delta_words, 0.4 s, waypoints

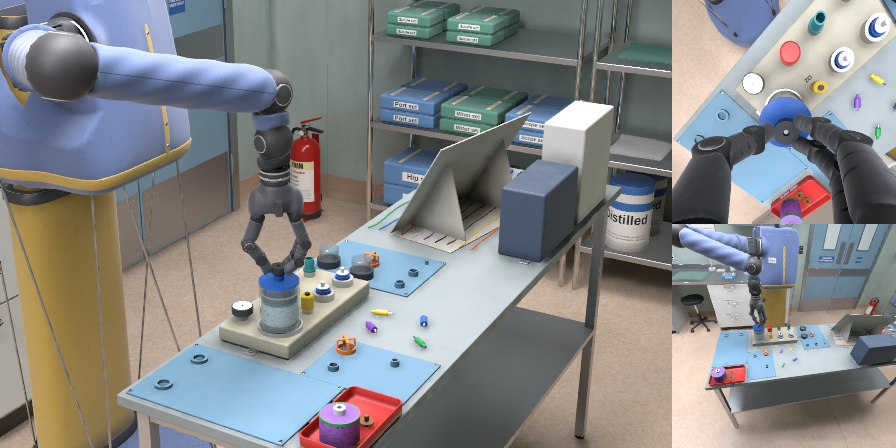R -122 905 1986, 0 100 0, 98 0 21, 21, tips 0 -22 176, 15 21 178, -15 21 177. Base. Camera 1052, 0 38 92, 100 0 0

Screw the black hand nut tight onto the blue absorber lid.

R away 2 cw 42 close 15t500527487i500478491m500481493 B500500500
